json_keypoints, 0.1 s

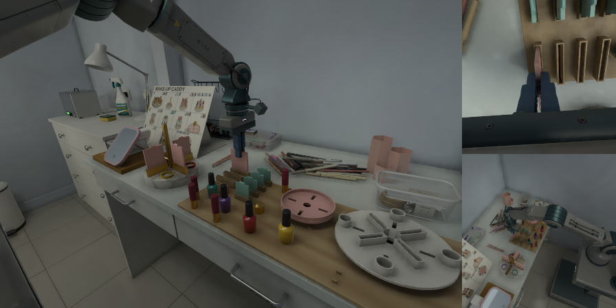R 691 19 91, 1 0 -100, -100 5 -1, 4. Base. Camera 177 -368 349, 72 59 -37, 61 -79 -7
{"arm": {"points": [689.5, 18.9, 211.1, 702.7, 18.0, 91.2, 678.5, 19.2, 91.0]}, "base": [0.0, 0.0, 0.000]}

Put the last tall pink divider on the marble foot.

{"arm": {"points": [689.5, 19.1, 221.0, 700.7, 18.2, 101.1, 680.6, 19.2, 100.9]}, "base": [-0.1, 0.0, 0.000]}
